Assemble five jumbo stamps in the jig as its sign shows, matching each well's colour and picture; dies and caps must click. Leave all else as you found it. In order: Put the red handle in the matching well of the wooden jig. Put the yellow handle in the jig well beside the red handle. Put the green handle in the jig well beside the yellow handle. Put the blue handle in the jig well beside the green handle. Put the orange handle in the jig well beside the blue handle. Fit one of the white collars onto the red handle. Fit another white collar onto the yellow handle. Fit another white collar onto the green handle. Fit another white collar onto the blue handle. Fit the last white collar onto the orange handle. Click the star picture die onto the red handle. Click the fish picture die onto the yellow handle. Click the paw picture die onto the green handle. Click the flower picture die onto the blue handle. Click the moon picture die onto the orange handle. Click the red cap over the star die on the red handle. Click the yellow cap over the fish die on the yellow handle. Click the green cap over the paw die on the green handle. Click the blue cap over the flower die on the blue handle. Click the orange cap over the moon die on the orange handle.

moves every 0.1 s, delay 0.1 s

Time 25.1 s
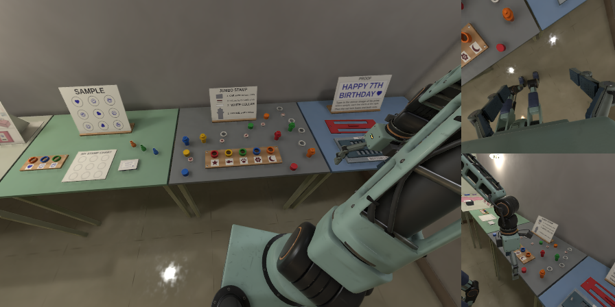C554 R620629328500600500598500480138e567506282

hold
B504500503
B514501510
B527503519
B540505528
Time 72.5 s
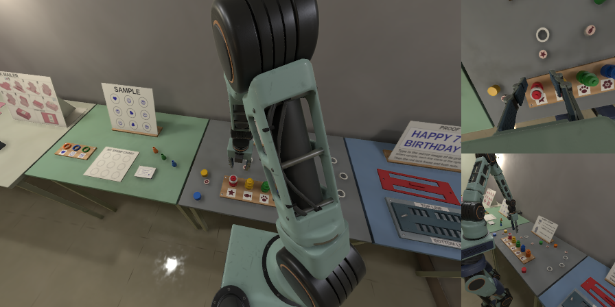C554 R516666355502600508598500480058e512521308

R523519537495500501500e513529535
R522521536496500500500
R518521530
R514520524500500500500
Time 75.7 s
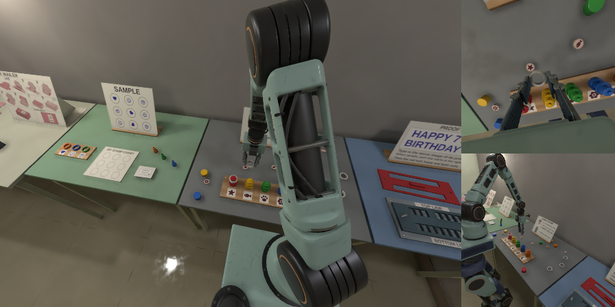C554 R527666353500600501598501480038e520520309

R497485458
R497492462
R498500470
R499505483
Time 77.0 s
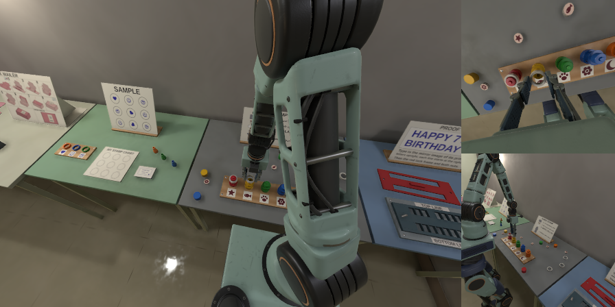C554 R525664335500600500598500480038e521514302

R500514500
R500511500
R500510500
R500510500500500500519
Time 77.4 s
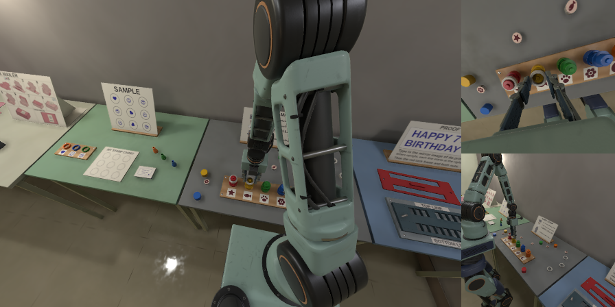C554 R526670335500600501598500480038e522517307

R500506501
R500502500
hold
hold
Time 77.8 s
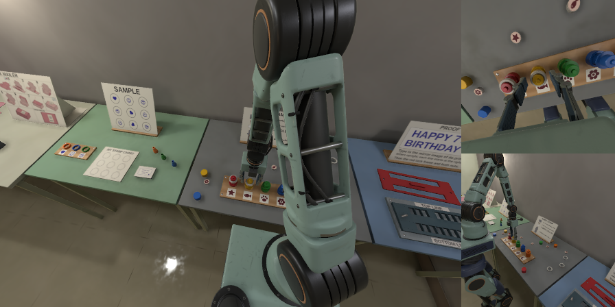C554 R526672335500600501598500480058e522518308

hold
R500491500
R502482501
R516475505
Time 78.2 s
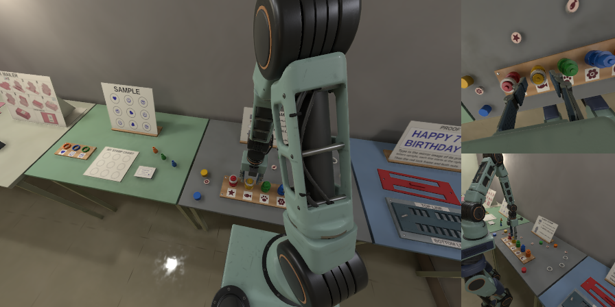C554 R526668336500600501598500481058e522516305

R533474510
R546481515e519493495
R551491517e521501506
R553498518e525505513
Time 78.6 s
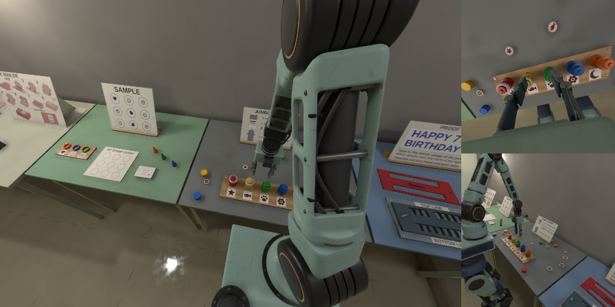C554 R544660341499600501598501481058e531512302

R554502517e527508515
R554504517e528511516
R553505518500500499500e527513516
R553506517e527514516
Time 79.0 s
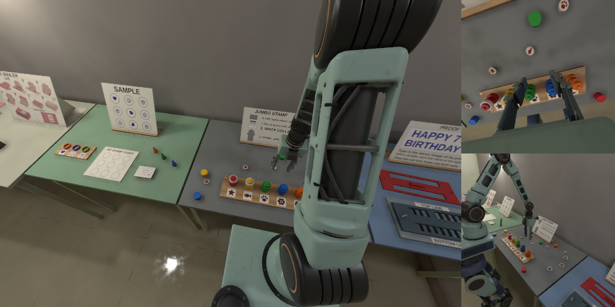C554 R567661349499600500598501480058e543516309

R552507517e528516516
R552508517
R553509517
R552510517
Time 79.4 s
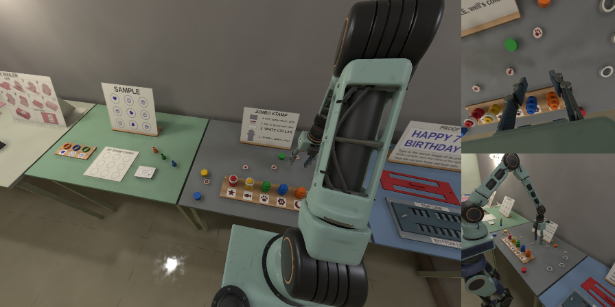C554 R590665356499600500598501480058e556524316

R552510517
R551510517
R552511517
R553512517
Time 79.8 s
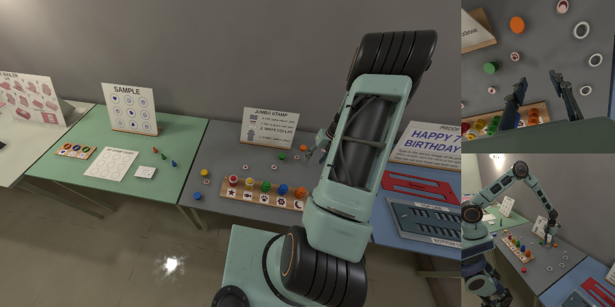C554 R613669363499600500598501480058e570536321

R552512517
R552513517
R550514517
R545514515
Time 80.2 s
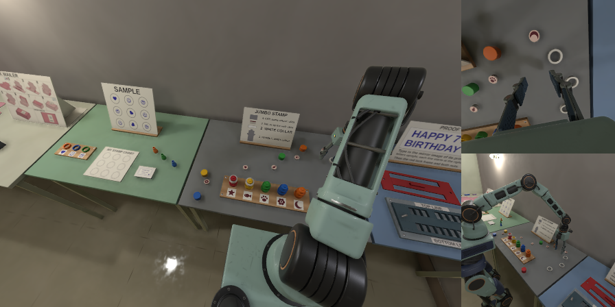C554 R636675370499600500598501480058e583553324

R536513512
R521511508
R507508504
R499504501
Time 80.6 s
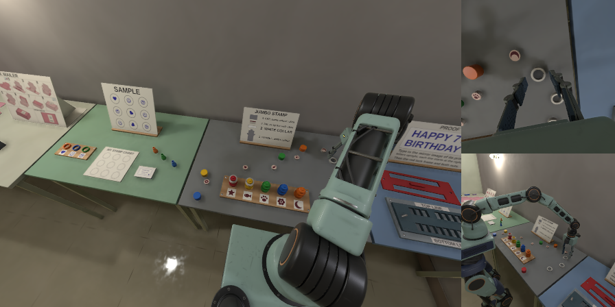C554 R646680374499600500598501480058e590564324

hold
hold
hold
hold
R500508500
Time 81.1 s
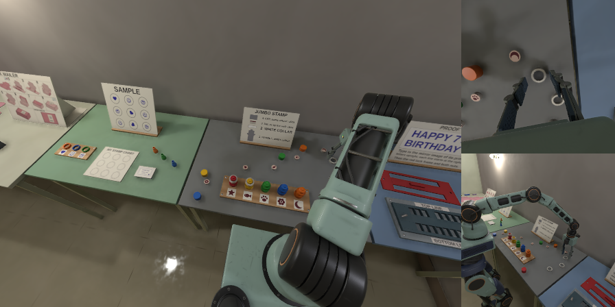C554 R645680374500600500598500480058e590563324

R500515501
R500514501
R500508500500500500460
R500503500500500499460
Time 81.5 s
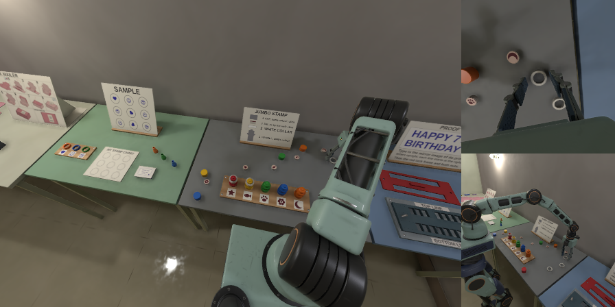C554 R645685374500600500598500480058e590567325

R500502500500500500460
R500501500500500500500
hold
hold
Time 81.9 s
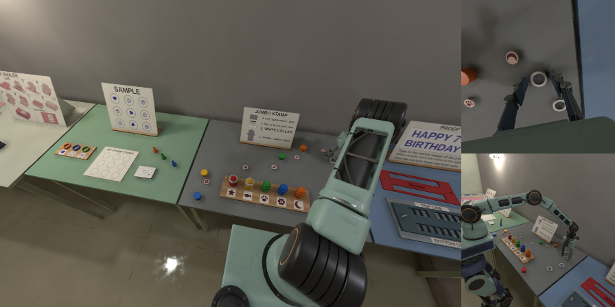C554 R646686374500600500598500480056e590568325

R500500500500500500460
R500500500500500500460
hold
hold
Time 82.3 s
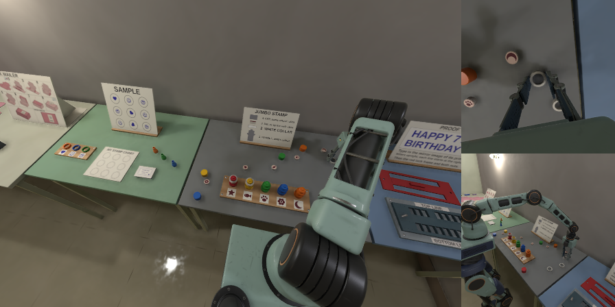C554 R646686374500600500598500480039e590568325

R500493500
R497486499
R482480493
R465479485e475457500
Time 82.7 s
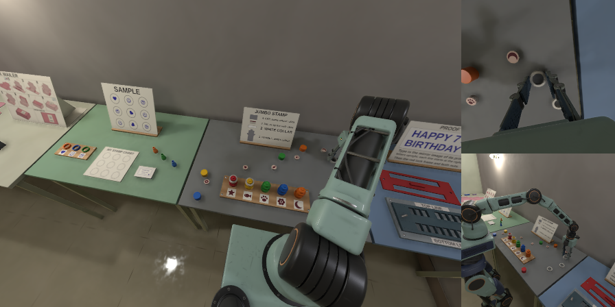C554 R644682373500600501598500480039e588561324

R455481481
R454485480
R453488480
R453489479
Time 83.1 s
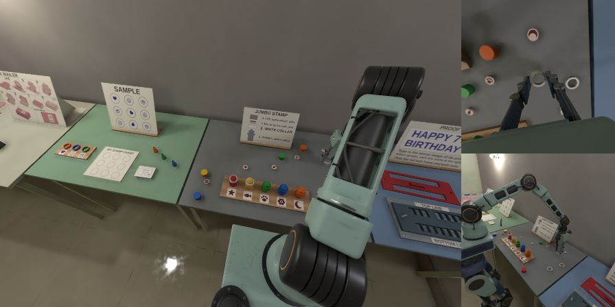C554 R625674365501600501598499480039e575542322

R453490479
R452491480
R452491480
R452492480
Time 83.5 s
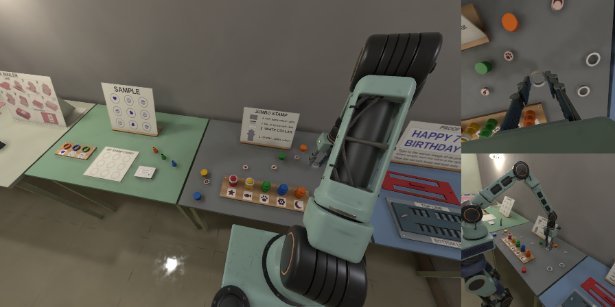C554 R604670357501600501598499480039e564529318

R452492480499500501500
R452492480
R453492480
R452493480
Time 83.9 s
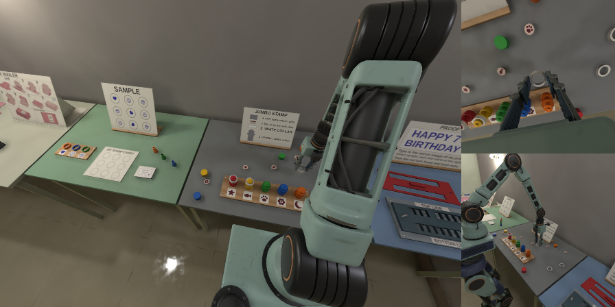C554 R583666348501600500598500480039e553520312

R452493480
R452494479
R453494479
R453495480
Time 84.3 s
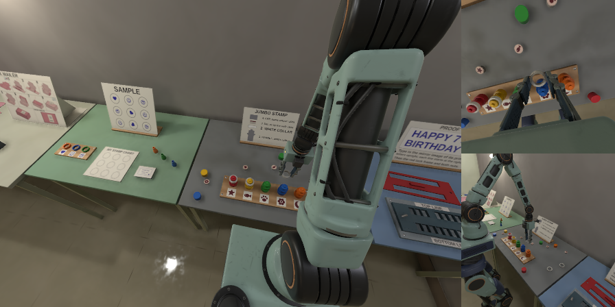C554 R562663339501600500598499480039e541513305

R457497482
R465500485
R481503492
R494505498
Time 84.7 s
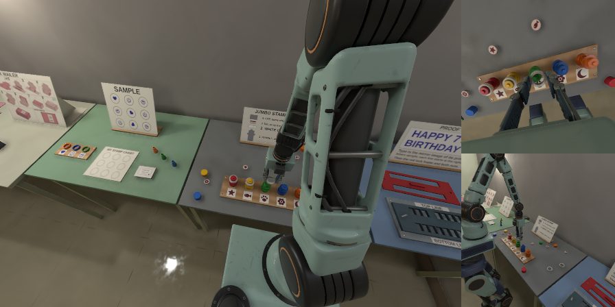C554 R546662332501600500598499480039e533511301

R500504500
hold
R500500500
hold
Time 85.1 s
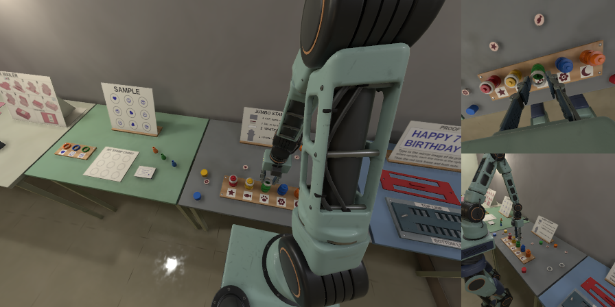C554 R545664332500600500598500480039e534512302

hold
R500507500500500500504
R500513500
R500514501
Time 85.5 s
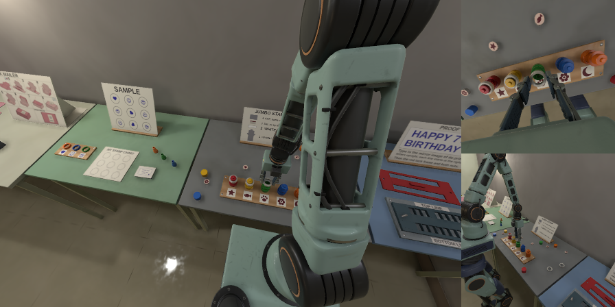C554 R545667332500600500598500480039e534514305

R500511500
R500510500
R500510500500500500518
hold
